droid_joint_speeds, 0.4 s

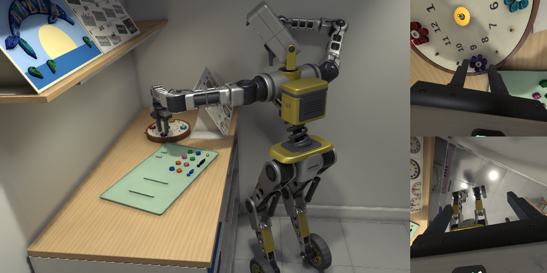R joints 138 46 -107 109 -54 97 -120, 359 -184 301, 0 0 -100, 0 -100 0, 110. L joints 95 82 -102 88 -89 83 -59, 398 506 59, 0 0 -100, -90 -43 0, 40. Torso joints 388. Base. Camera -1227 981 823, 82 -36 -44, -43 -90 -7

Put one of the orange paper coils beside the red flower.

[0.01, -0.01, 0.01, -0.02, 0.01, 0.02, -0.01, 0.00, 0.26, 0.68, 0.14, 0.64, -0.09, 0.40, -0.03, 0.72, -0.009, 0.000, 0.000, 0.000]
